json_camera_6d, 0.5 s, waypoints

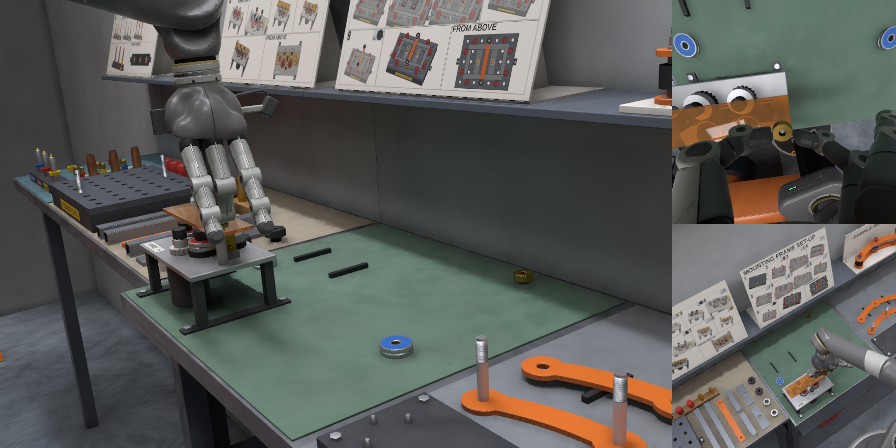R -156 -7 980, 10 97 22, 38 16 -91, 25, tips 0 -26 158, 30 119 162, 0 22 160, -30 119 162. Base. Camera 388, -9 -96 -27
{"arm": {"position": [-0.156, -0.007, 0.980], "rotation": [0.920, -0.178, 0.350, 0.378, 0.163, -0.911], "gripper": 0.025, "thumb": [0.000, -0.026, 0.158], "index": [0.030, 0.119, 0.162], "middle": [0.000, 0.022, 0.160], "ring": [-0.030, 0.119, 0.162]}, "base": [0.000, 0.000, 0.000]}

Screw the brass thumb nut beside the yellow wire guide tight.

{"arm": {"position": [-0.155, -0.006, 0.981], "rotation": [0.175, -0.278, 0.944, 0.974, -0.091, -0.207], "gripper": 0.024, "thumb": [0.000, -0.025, 0.158], "index": [0.030, 0.124, 0.157], "middle": [0.000, 0.023, 0.160], "ring": [-0.030, 0.124, 0.158]}, "base": [0.000, 0.000, 0.000]}
